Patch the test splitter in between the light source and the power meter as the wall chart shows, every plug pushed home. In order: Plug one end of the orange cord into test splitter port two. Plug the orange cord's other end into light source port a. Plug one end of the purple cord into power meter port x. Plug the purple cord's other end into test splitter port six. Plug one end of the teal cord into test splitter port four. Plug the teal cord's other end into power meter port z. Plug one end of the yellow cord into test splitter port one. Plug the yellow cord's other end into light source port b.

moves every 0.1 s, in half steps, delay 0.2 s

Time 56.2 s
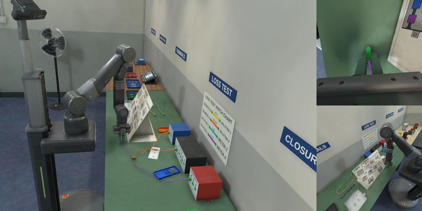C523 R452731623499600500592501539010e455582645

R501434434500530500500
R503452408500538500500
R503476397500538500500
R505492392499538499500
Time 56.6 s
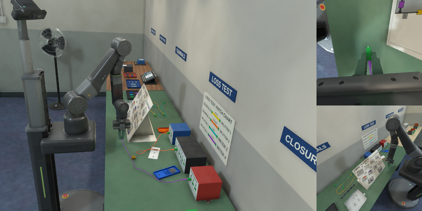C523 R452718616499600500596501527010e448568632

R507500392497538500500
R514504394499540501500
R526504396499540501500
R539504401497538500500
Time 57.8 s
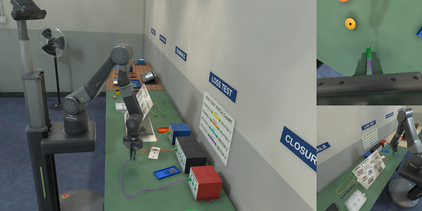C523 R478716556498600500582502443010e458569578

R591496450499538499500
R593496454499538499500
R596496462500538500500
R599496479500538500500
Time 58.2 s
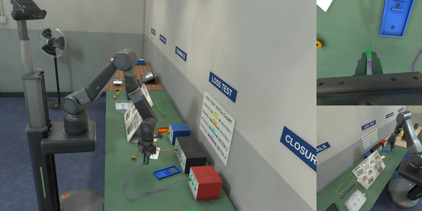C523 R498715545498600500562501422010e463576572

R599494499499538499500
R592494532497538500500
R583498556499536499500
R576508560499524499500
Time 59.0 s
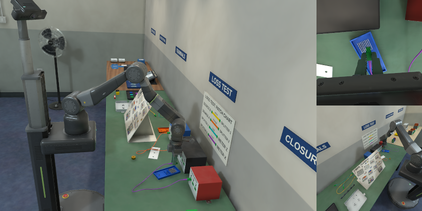C523 R537716550497600499519500402010e478594578

hold
hold
hold
hold
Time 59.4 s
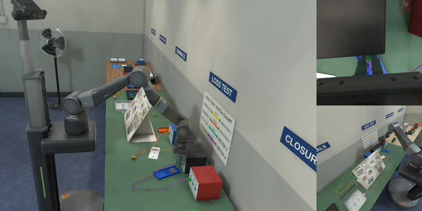C523 R543719552497600500518500402010e481598579

hold
R497498503
hold
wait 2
R504496504
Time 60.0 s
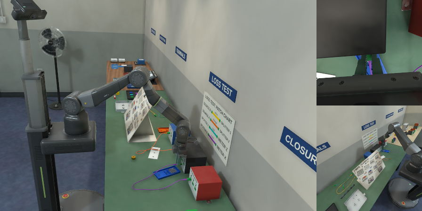C523 R543719552497600500518500402010e481598579

R511496506
R513498504499500499500
R510498504
R510498504
R510498504
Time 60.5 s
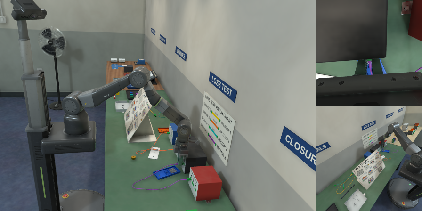C523 R545719553498600499518500402010e481599580

R517498505
R524496507
R528496508500500494500
R531496508501500490500
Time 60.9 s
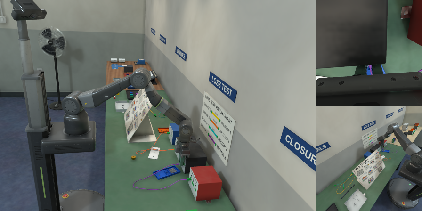C523 R547719553497600499518500402010e482601580

R533496507
R530496507
R516496504501500493500
R501496501500500497500
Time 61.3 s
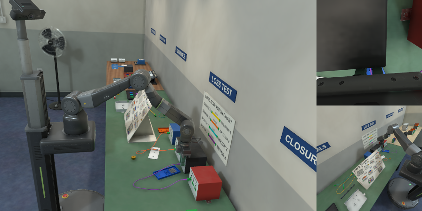C523 R548719553497600500518500402010e483603580

R497496500
R494496500
hold
hold
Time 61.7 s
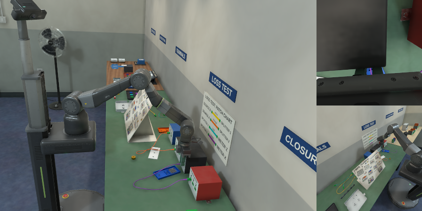C523 R548719553497600500518500402010e483602580

R496496501500500500513
hold
hold
hold
hold
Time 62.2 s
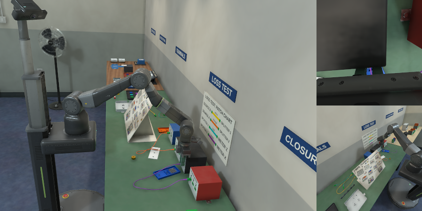C523 R548719553498600500518500402010e482601580

hold
hold
hold
R484478504
R472456509500498500507
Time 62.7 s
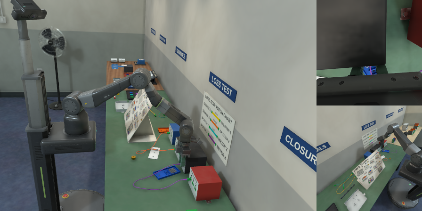C523 R547719553498600500518500402023e482601580

R456442524500490497500
R447442540501482499500
R445446550500474500500
R450456551500466500500
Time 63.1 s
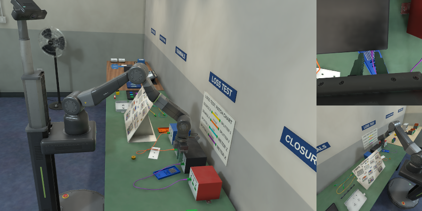C523 R542711555498600500521500402023e478592582

R452462554500464500500
R453464557500464500500
R451468558500464500500
R451470558501466499500
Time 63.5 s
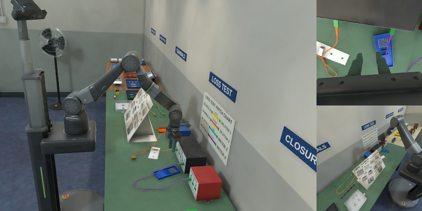C523 R532701566499600500543500410030e468579588

R453470560501466499500
R453470560500466500500
R454472556500468500500
R460474550500474500500
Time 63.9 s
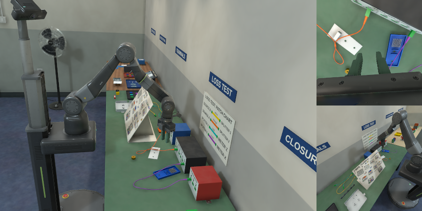C523 R522695579500600500565500424030e459569595

R469478540500484500500
R476484530501492501500
R486492514
hold
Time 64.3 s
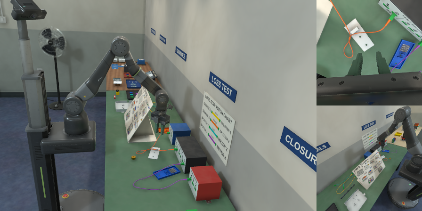C523 R513689590501600499578499438030e451562601

hold
hold
hold
B503502500
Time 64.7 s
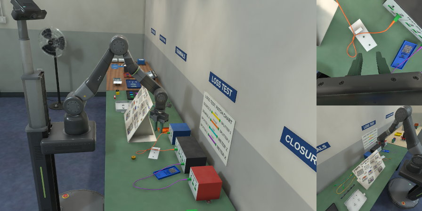C523 R512689592500600500579500439030e450562602

B511509499
B522518498
B533527496
B542533496
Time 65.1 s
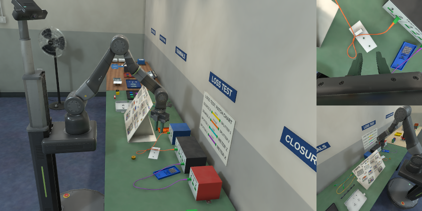C523 R514688594500600500579500439030e452562603

B546536496
B546536496
R497498500 B543534495
B536529496
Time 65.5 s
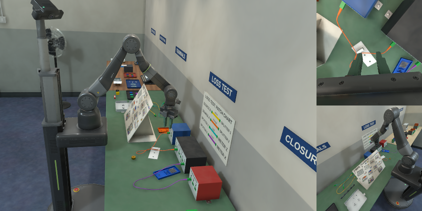C523 R529689611500600500578500438030e465562619

B527522497
B516513499
hold
hold
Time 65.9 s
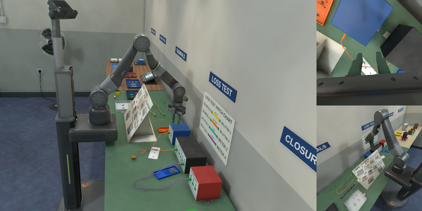C523 R541689624500600500578500437030e478561634

hold
hold
hold
hold
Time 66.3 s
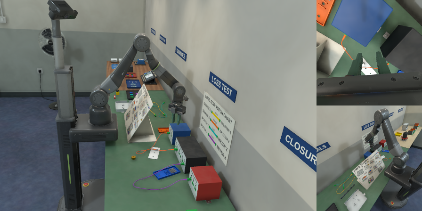C523 R541688623500600500578500437030e479561635

hold
R492500526
R488502555500498500500
R482502584500490500500
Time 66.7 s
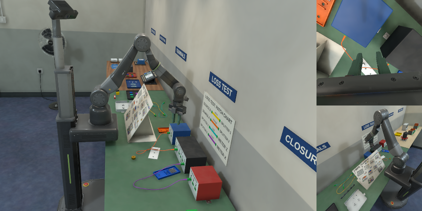C523 R541689624500600500578500437030e480562635

R477502601500480500500
R477502609500472500500
R477502609500466500500
R477504609500464500500
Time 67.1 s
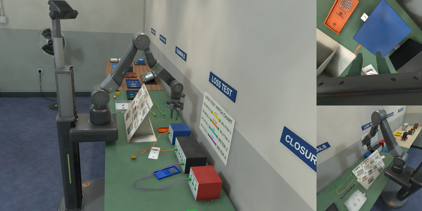C523 R538689643500600500584500445030e477561643

R476504611503464500500
R477504609503464500500
R477502609500464500500
R477502609500464500500
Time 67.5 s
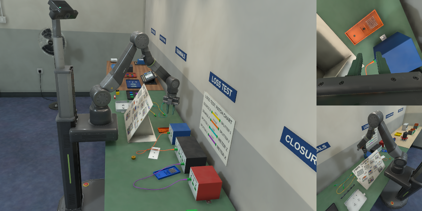C523 R533690667500600500595500469030e474561656

R477502609503464500500
R478504608503464500500
R477504606500464500500
R476502608500462500500
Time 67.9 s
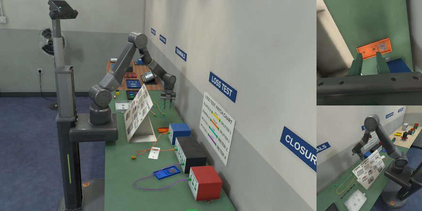C523 R529691691500600500600500496030e471564668

R477502609501462501500
R478502608503464500500
R477504606503464500500
R474506606500464500500
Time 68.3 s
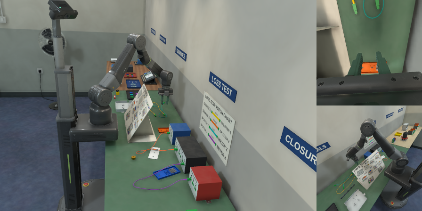C523 R524692715499600499597501525030e468568680

R476510608500464500500
R473516605503464500500
R473520602503464500500
R469524601501464499500
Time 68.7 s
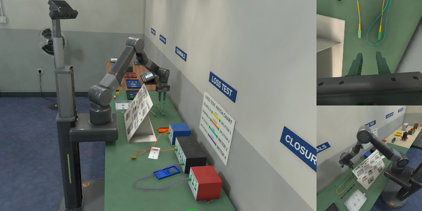C523 R519694739500600499587501550030e465575692

R467530599500464500500
R464538597501464501500
R464544594503464500500
R463550589501464499500
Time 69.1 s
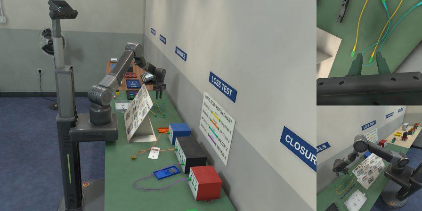C523 R513701762500600499570501572030e462586705

R464552585501464499500
R468552575501468501500
R474548564501474501500
R481540545501484499500
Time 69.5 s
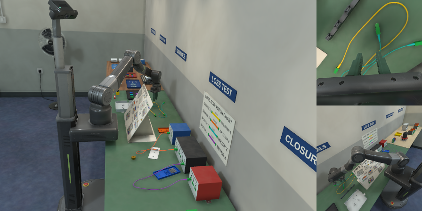C523 R505712781500600499548501588030e458602717

R486530528501494499500
R493514513
hold
hold
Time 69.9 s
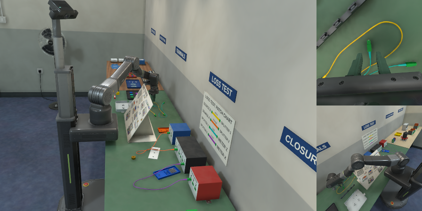C523 R502720791500600499539501592030e456615724

hold
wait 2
R499498496
R500496494
hold
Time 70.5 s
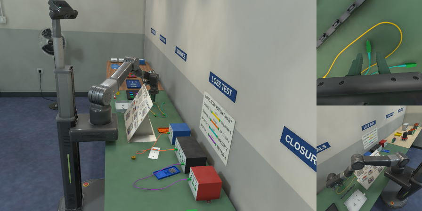C523 R502721791500600500539500592030e456616724

hold
hold
R496522499500498500492
R496544499
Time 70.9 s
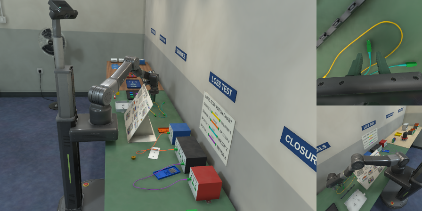C523 R502720790500600500539500592030e456615724

R496548499
R496534499
R497518497
R499508499
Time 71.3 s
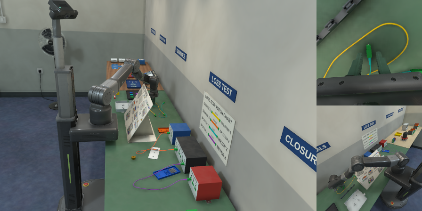C523 R501729791500600499538501592023e457620726

hold
hold
R499498499500500500478
hold
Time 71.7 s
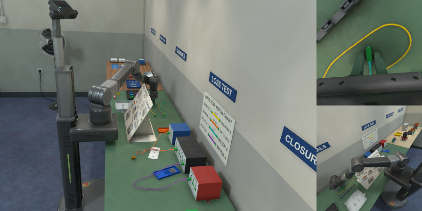C523 R501731791500600499538501592022e457623726

hold
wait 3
R500472497
R500442497
R501412496500502500500
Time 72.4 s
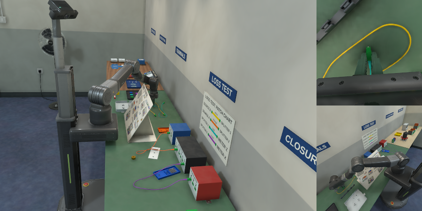C523 R501731791500600499538501592010e457623726

R504396493500504500500
R508386491500506500500
R510386490500506500500
R511386489500504500500
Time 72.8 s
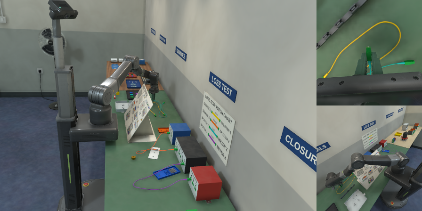C523 R502714790500600500540500592010e456611723

R511386489500504500500
R514388489500506500500
R514388489500506500500
R515388484500504500500
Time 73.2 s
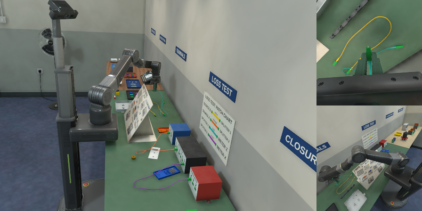C523 R505690788500600500543500590010e455598717

R518390479500504500500
R521394467500506500500
R525400457499508499500
R526416447499516499500
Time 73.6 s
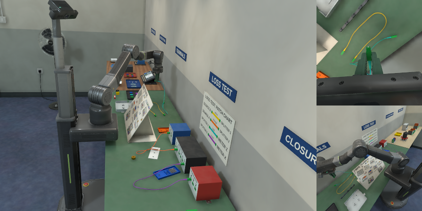C523 R509666785500600500547500588010e455590711

R526434442500526500500
R525450440500534500500
R525460438500538500500
R525470435500538500500
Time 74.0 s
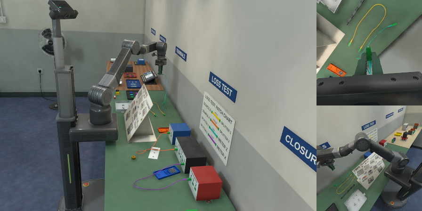C523 R514648775500600500557500582010e456580703

R528474432500538500500
R526478430500538500500
R526480430500538500500
R525482429500538500500
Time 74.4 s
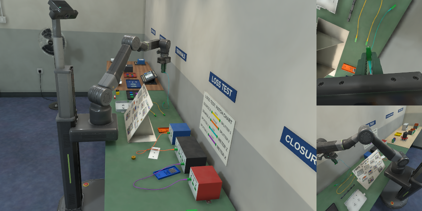C523 R520641762500600500578500562010e457572694

R525482429499538499500
R528482429499538499500
R528482429500538500500
R526482428500538500500
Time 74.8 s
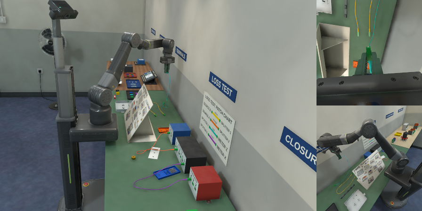C523 R526637747500600500593500537010e458566684

R525482429500538500500
R525486429500540500500
R523488428500540500500
R522490426500538500500
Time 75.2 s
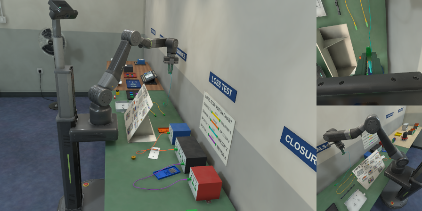C523 R532634732500600500600500509010e459561676

R520492425500538500500
R520496422499538499500
R519500415499536499500
R517506405500536500500
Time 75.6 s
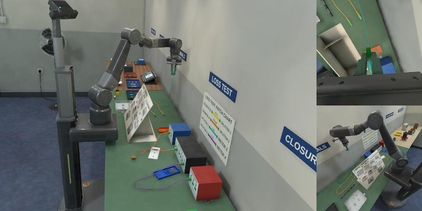C523 R538632716500600500598500480010e459558668

R517512394500536500500
R514520388500534500500
R510526390500534500500
R507530392500534500500
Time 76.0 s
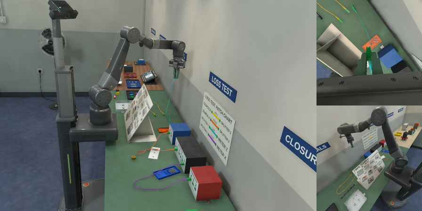C523 R542634696500600500589500454010e459554659

R507532392499534499500
R506532391499534499500
R505532392500534500500
R505532392500534500500
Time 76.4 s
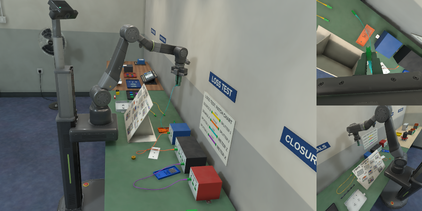C523 R544640673500600500574500432010e459552650

R506534394500534500500
R506534394499534499500
R503534394499534499500
R502536395500536500500
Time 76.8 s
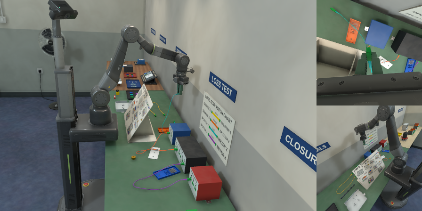C523 R546648649500600501554500416010e461551642

R500538402500534500500
R499526441499520499500
R497508480
hold
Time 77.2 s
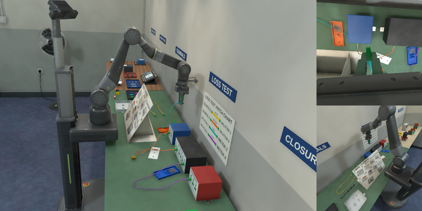C523 R547656627501600501530501405010e465553634

hold
hold
hold
R497498503
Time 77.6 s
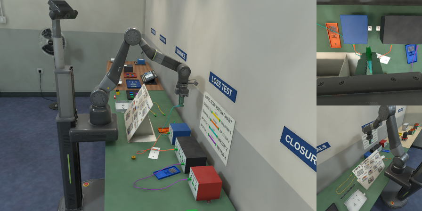C523 R546658624501600500528500404010e466553634

hold
R497500503
R499500501
hold
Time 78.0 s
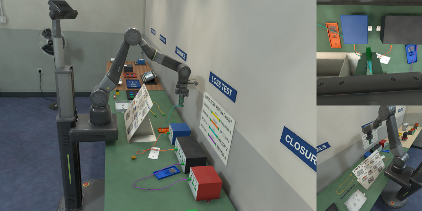C523 R546657625501600500528500404010e466553634

hold
hold
R495522459500512500500
R492548419500520500500
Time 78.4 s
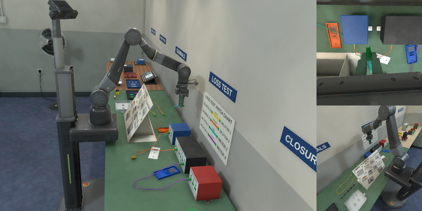C523 R546658625501600500528500404010e466553634

R489564405501514501500
R484568411500506500500
R481572417
R478574422
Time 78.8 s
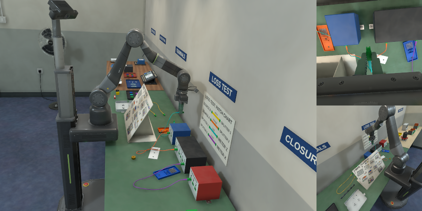C523 R545666611501600501519501402010e470555628

R477578427
R474582430
R474582430
R475582431
